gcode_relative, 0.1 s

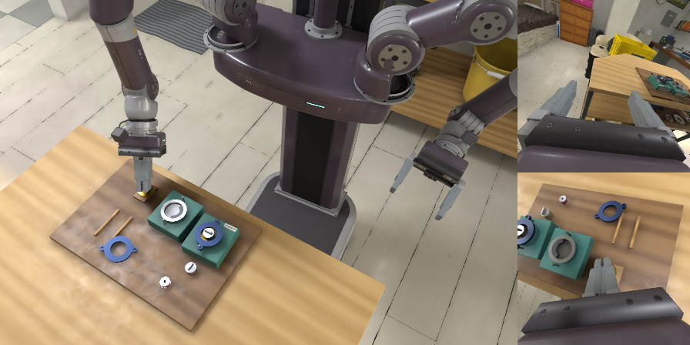R 425 -225 65, 56 24 -79, 37 -93 -2, 3. L 227 340 120, 96 -17 -24, -14 -98 12, 94. Base. Camera 827 285 876, -54 -28 -79, -45 89 -1

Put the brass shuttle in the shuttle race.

T1 G91 G1 X1.8 Y4.2 Z2.4 A-0.6 B2.1 C-4.6 S0.0
T2 G91 G1 X-0.1 Y0.4 Z-0.1
